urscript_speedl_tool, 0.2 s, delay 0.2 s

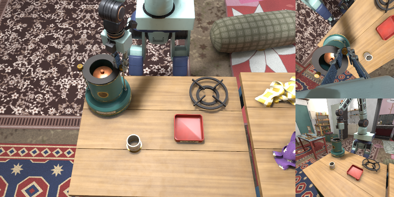R -129 870 685, 0 100 0, 86 0 -51, 22. Base. Camera 1134, -2 86 52, 100 3 0

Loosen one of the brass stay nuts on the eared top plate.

speedl(in_tool([0.000, 0.000, 0.000, 0.00, 0.00, 0.02]), a=5)
rq_move(194)
set_base([0.000, 0.000, 0.00])
